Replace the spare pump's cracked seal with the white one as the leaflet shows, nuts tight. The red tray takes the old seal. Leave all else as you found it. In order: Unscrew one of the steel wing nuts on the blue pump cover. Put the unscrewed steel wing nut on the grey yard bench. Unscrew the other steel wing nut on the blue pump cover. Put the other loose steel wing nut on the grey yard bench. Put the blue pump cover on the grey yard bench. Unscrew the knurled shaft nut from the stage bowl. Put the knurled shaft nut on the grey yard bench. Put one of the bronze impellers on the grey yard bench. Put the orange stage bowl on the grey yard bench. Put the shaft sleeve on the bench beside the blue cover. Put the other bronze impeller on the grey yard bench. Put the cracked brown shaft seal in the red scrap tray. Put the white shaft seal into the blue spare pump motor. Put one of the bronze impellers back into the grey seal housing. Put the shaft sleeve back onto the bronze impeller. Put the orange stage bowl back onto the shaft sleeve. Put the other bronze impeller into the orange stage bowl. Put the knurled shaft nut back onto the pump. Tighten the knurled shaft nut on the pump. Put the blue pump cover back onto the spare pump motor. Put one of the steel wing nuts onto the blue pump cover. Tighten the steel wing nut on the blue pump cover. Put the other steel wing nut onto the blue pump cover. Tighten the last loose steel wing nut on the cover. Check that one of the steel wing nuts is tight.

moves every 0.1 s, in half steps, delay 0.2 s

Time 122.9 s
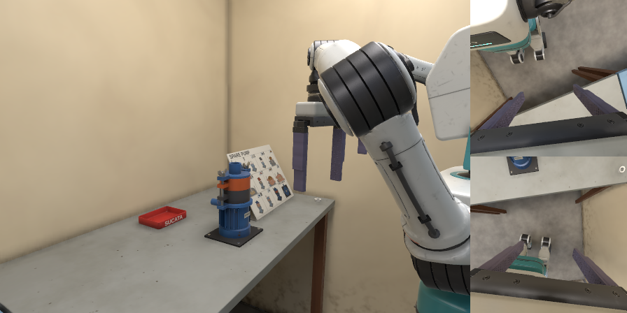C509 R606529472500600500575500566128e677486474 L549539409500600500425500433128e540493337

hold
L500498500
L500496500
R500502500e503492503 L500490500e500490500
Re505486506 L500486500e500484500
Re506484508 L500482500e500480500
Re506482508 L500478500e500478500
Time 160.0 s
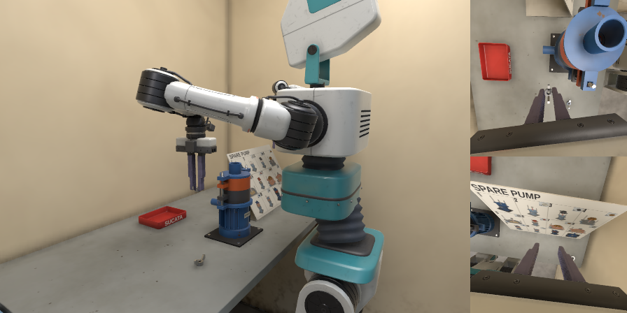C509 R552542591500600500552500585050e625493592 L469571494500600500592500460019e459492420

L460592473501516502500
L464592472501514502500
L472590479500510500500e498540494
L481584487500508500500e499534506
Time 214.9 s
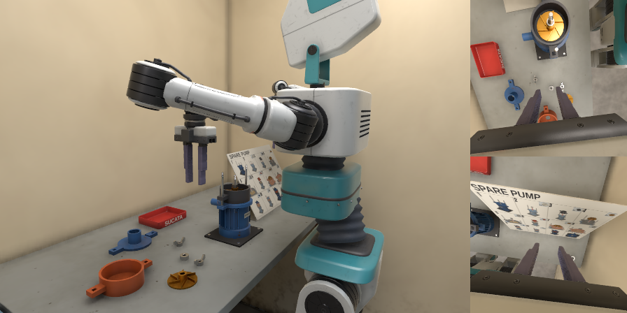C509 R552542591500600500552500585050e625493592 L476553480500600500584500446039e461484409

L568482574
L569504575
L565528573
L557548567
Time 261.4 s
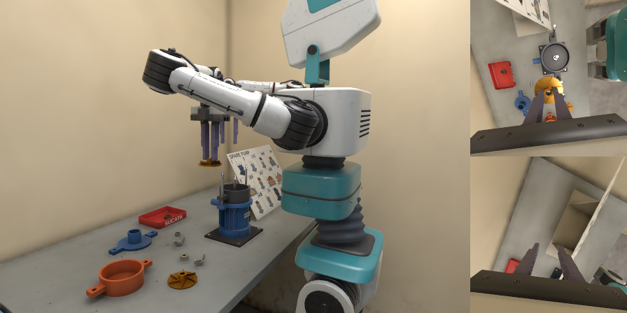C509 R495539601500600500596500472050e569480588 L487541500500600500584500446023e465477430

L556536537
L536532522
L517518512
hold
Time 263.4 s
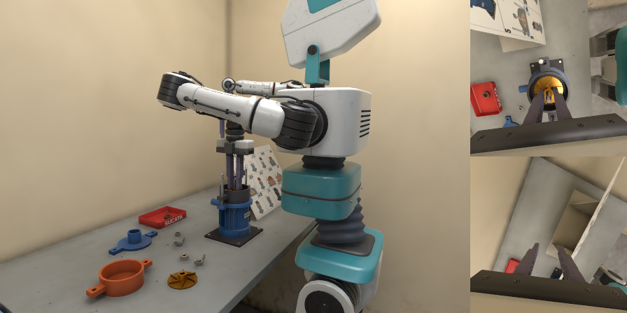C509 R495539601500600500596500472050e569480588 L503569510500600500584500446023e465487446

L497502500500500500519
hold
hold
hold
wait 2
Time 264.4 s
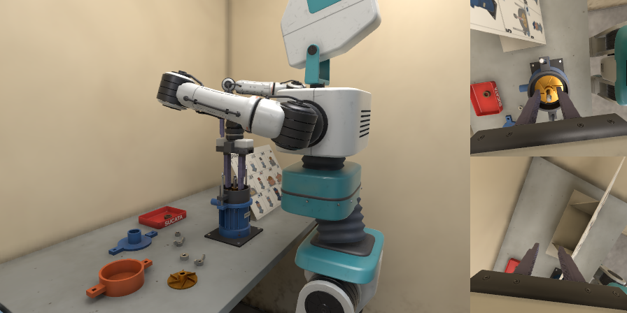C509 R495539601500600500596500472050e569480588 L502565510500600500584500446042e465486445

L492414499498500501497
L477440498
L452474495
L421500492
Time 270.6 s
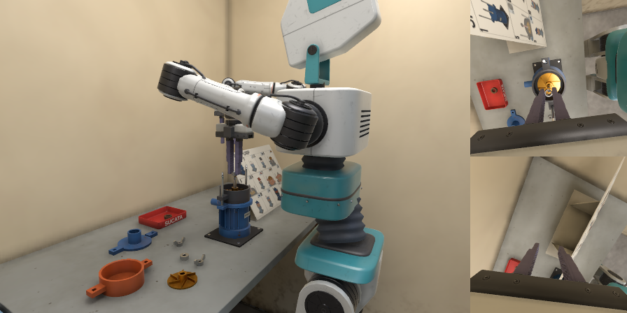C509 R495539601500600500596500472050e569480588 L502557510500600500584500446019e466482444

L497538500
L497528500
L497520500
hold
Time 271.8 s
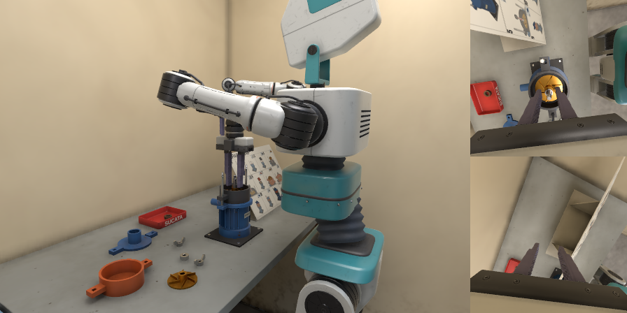C509 R495539601500600500596500472050e569480588 L502567510500600500584500446040e465487446

L500486500
L500462500
L499436498
L495416494
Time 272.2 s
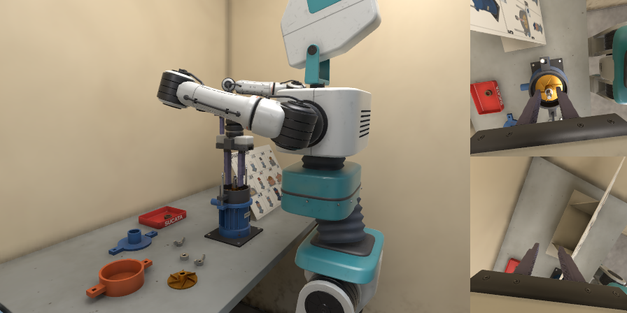C509 R495539601500600500596500472050e569480588 L502563510500600500584500446040e466485445

L484424480500500500540
L464450459500500500540e492476442
L445476439500500500540
L432490426499500498540
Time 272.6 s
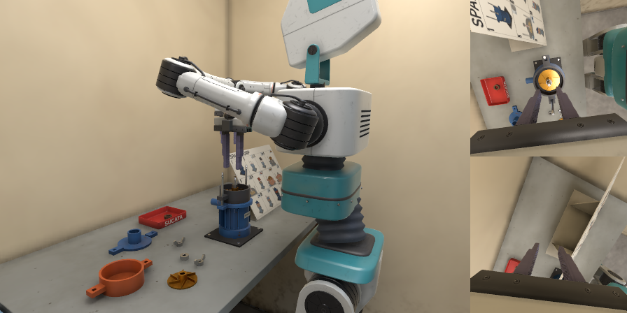C509 R495539601500600500596500472050e569481588 L498548505500600501584500446040e465478437

L428504422499500498540
L430520420498500501540
L432534424498500501540
L436546428498500501540e497532417
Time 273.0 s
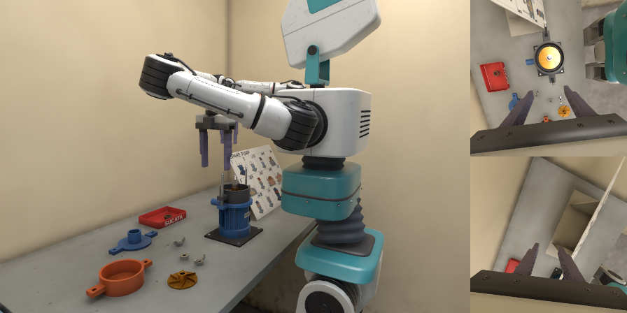C509 R495539601500600500596500472050e569481588 L483548488500600501584500446083e461483416

L437554433498500501523e502532423
L438558434e507534427
L439558431
L439556431
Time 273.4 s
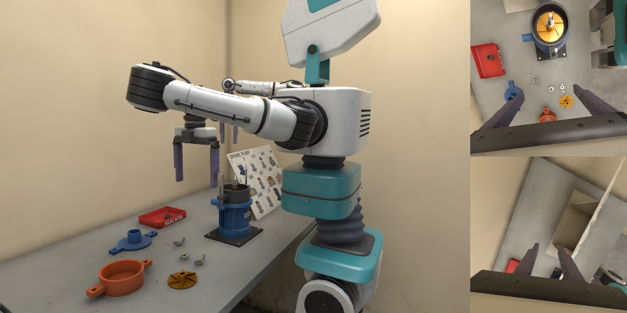C509 R495539601500600500596500472050e569480588 L469560473500600501584500446128e462490398

L438556434
L438558434
L438558434
L439556431
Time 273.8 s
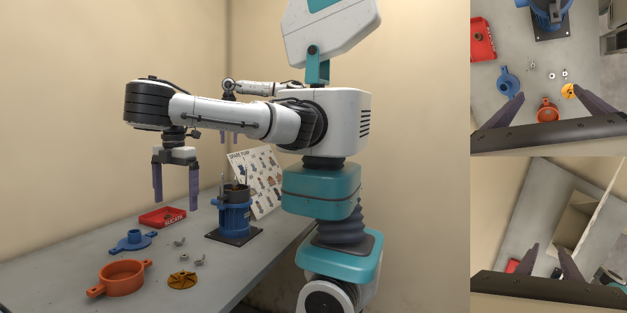C509 R495539601500600500596500472050e569480588 L454574456500600500584500446128e466499384

L439556431
L437558433
L438558434e515514477
L440556433e512510483
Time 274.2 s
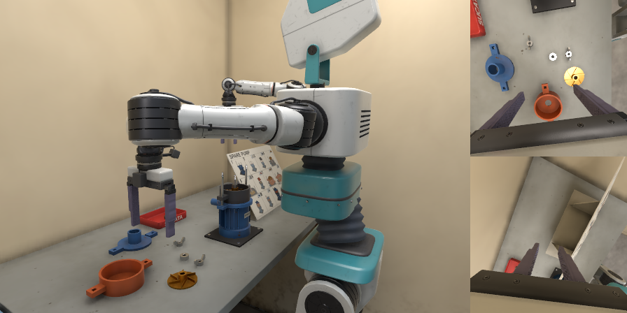C509 R495539601500600500596500472050e569480588 L442585443500600500584500446128e471504375

L448548442
L461538455
L474522472
L488508489
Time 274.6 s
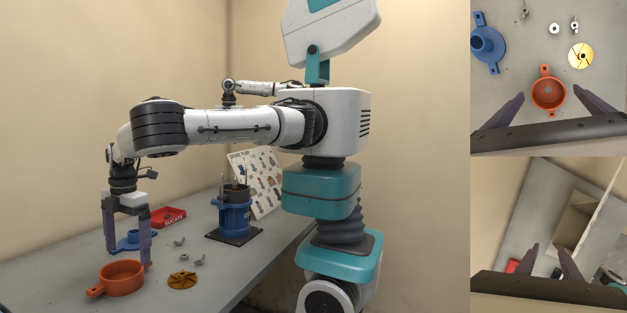C509 R495539601500600500596500472050e569480588 L431596430500600500584500446128e473507372

hold
hold
L501500502
hold
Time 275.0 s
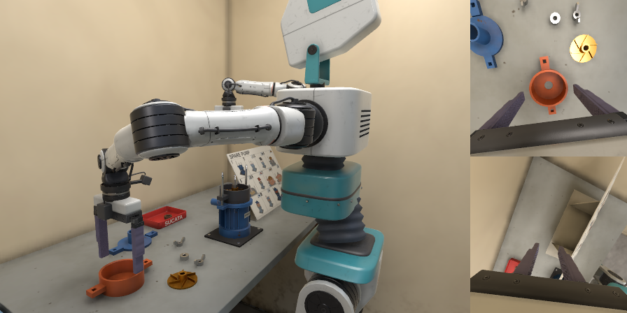C509 R495539601500600500596500472050e569480588 L430597429500600500584500446128e473507371

hold
L501500502
hold
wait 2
L501522502
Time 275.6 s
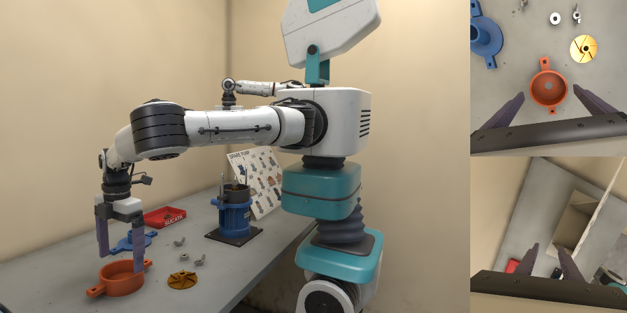C509 R495539601500600500596500472050e569480588 L430597429500600500584500446128e473507371

L500542503
L500548503
L498542501
L500528500500500500500
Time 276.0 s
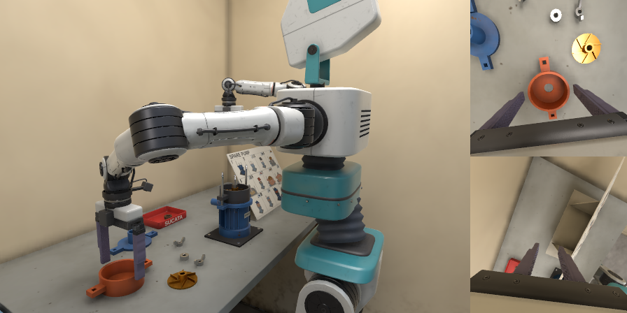C509 R495539601500600500596500472050e569480588 L430604430500600500584500446128e471509373

L500514500500500500460
L500506500500500500460
L500504500500500500460
hold
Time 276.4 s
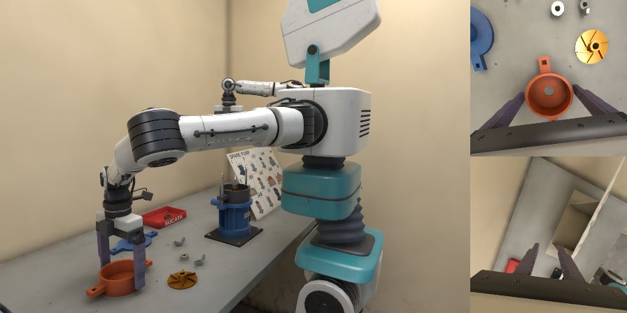C509 R495539601500600500596500472050e569480588 L430608430500600500584500446128e471510375

L500500500500500500460
L500500500500500500490
L500500500500500500490
L500500500500500500490
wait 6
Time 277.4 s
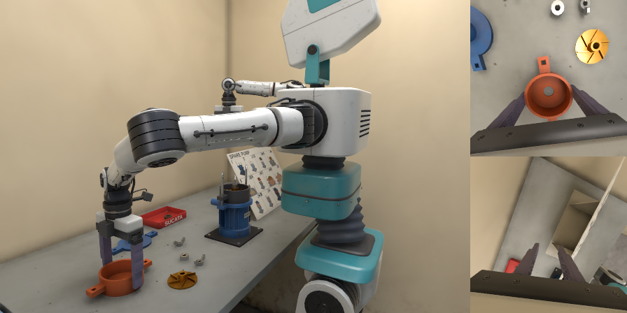C509 R495539601500600500596500472050e569480588 L430609430500600500584500446109e471510375

hold
L513480513
L526458528
L535434543
Re500500500 L546420553e498474504
L551416556e493474511
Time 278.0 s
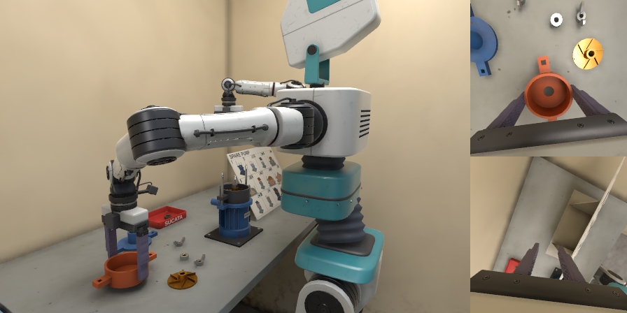C509 R495539601500600500596500472050e569480588 L436599437500600500584500446109e471508374

L552418558e491472515
L551418556
L551418556
L552418558
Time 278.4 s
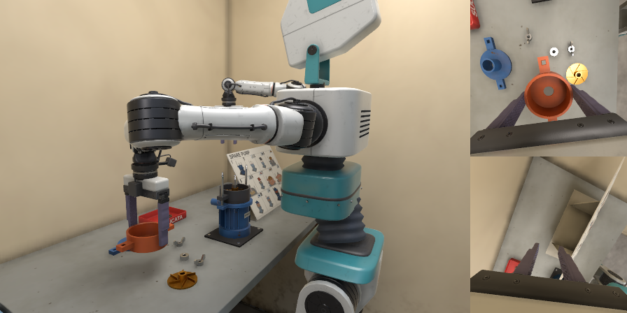C509 R495539601500600500596500472050e569481588 L447581449500600500584500446109e469502377

L552418558
L551418556
L551418556
L551420559
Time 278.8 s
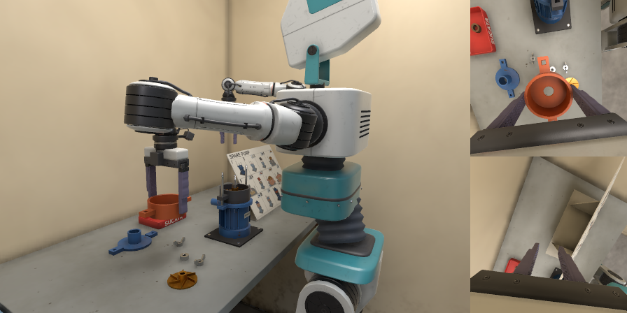C509 R495539601500600500596500472050e569481588 L459563461500600500584500446109e465496385

L553424562e488452559
L559434566e492450569
L565446571e494456575
L569464575e497464585
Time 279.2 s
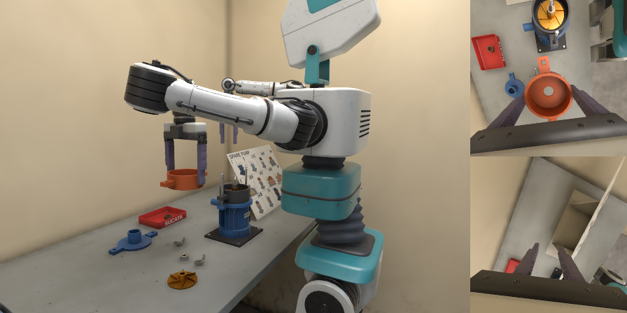C509 R495539601500600500596500472050e569480588 L471548475500600499584500446109e463486399

L570476580e501468590
L574488581e506472596
L574494581e512478596
L574498581e517482597
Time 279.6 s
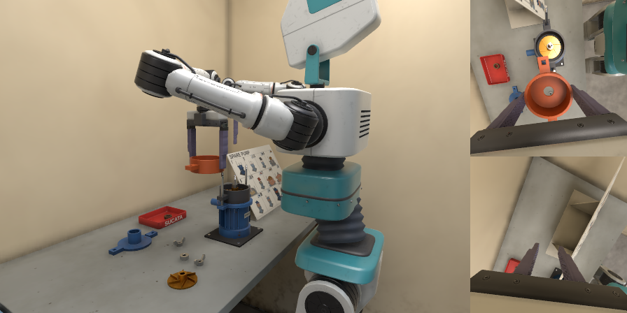C509 R495539601500600500596500472050e569480588 L487544493500600499584500446109e463478419

L572498578e523486592
L557498564e524490573
L539498545e519494552
L519496523e509496524
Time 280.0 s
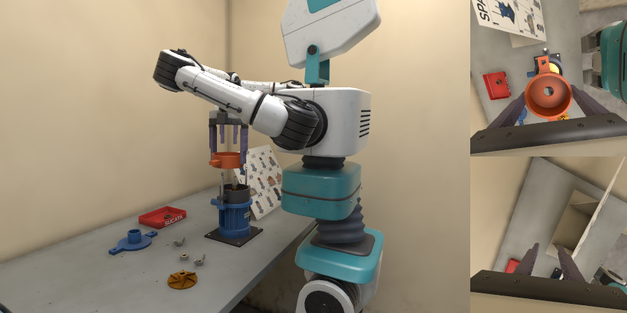C509 R495539601500600500596500472050e569481588 L500544507500600499584500446109e467475440

L505498506
hold
hold
L502508499
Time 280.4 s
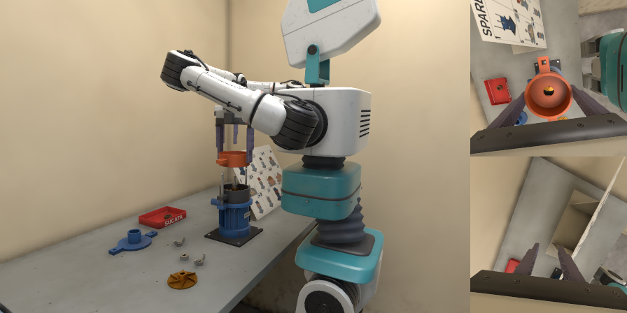C509 R495539601500600500596500472050e569480588 L502544510500600500584500446109e469475443

L503518497
L503522497
L502524499
L500540500
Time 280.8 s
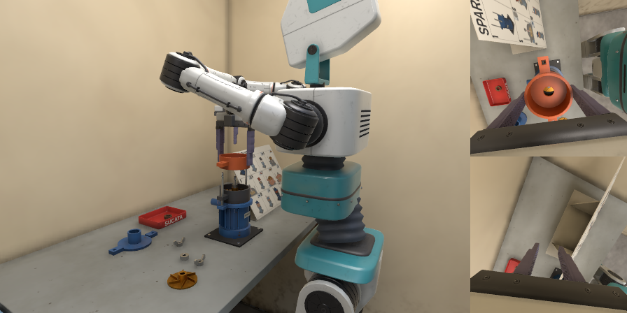C509 R495539601500600500596500472050e569480588 L503547510500600500584500446109e468476443

L500554500
L500558500
L499552498
L500536500
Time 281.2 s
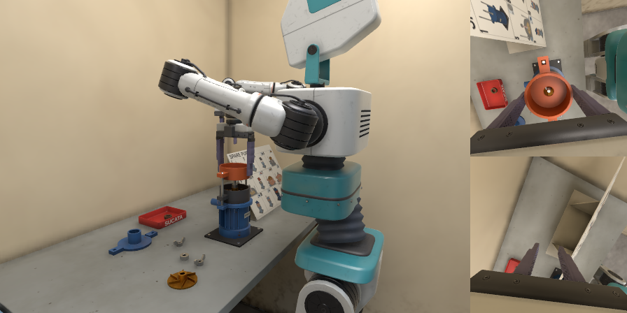C509 R495539601500600500596500472050e569480588 L503560510500600500584500446110e466482444

L499520498
L499508498
hold
hold
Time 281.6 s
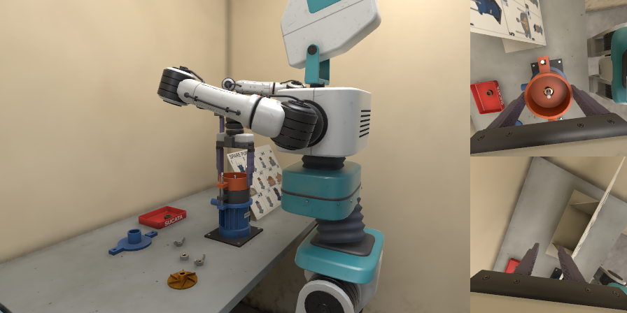C509 R495539601500600500596500472050e569480588 L503564510500600500584500446109e466485445

L499502498500500500518
hold
hold
hold
L501486502
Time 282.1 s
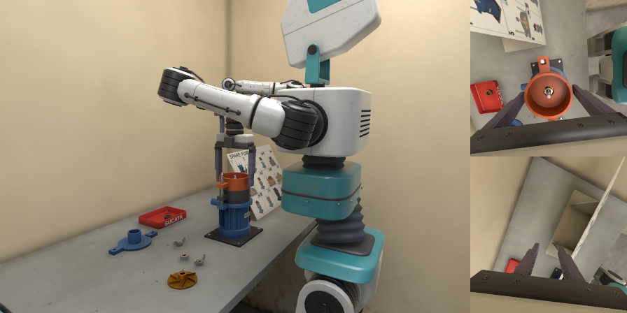C509 R495539601500600500596500472050e569480588 L502564510500600500584500446127e466485445

L501462502
L499438498
L498420494e510458484
L489426478500500500460
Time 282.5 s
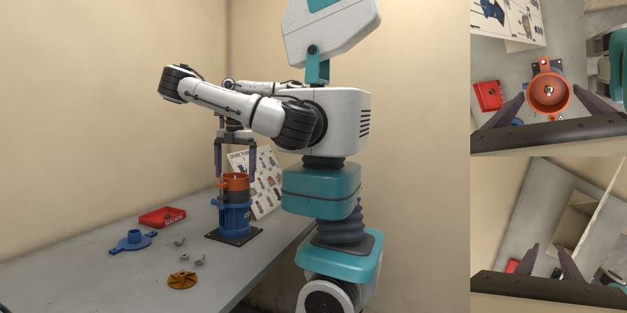C509 R495539601500600500596500472050e569480588 L502555510500600500584500446127e466481444

L479450452500500500460
L469476430500500500460
L460494414498500501460
L458510408497500500460
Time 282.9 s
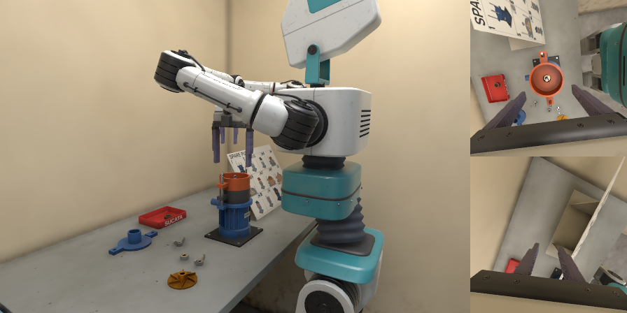C509 R495539601500600500596500472050e569480588 L497545498500600501584501446088e465476432

L459526409497500500460
L460542414497500500463e491530404
L464554418e498534409
L466564427e500544418
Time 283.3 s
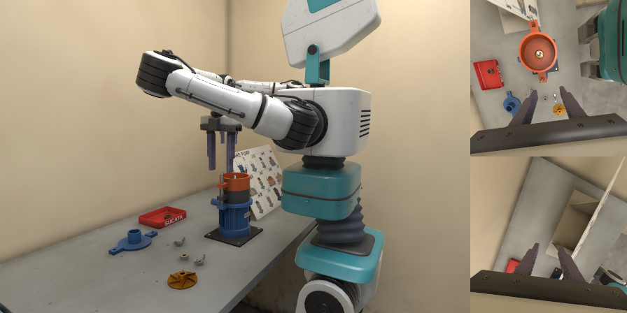C509 R495539601500600500596500472050e569480588 L488552478500600500584500446042e462482410

L468572433500500500500e505546421
L470576434
L471576433
L470574434
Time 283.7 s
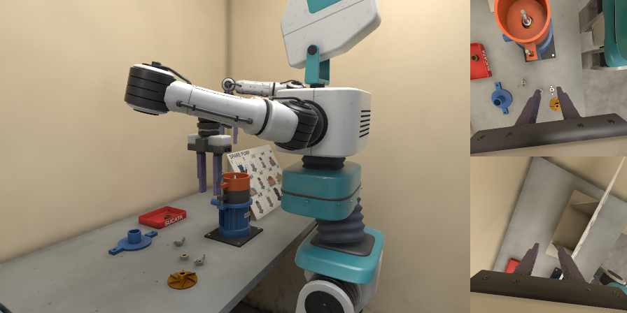C509 R495539601500600500596500472050e569480588 L482566465501600501584500446042e463492392

L470574434
L470574434
L470574434
L470574434
